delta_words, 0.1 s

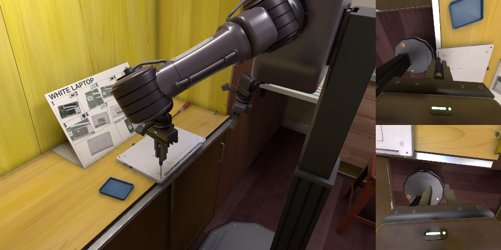R 232 659 1064, -16 99 6, 38 0 92, 32. L -60 616 772, 0 100 0, -73 0 69, 15. Base. Camera 1501, 3 54 84, 100 -5 0

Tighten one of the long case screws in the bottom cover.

L right 1 down 1 away 1 ccw 25 close 15 B500500500
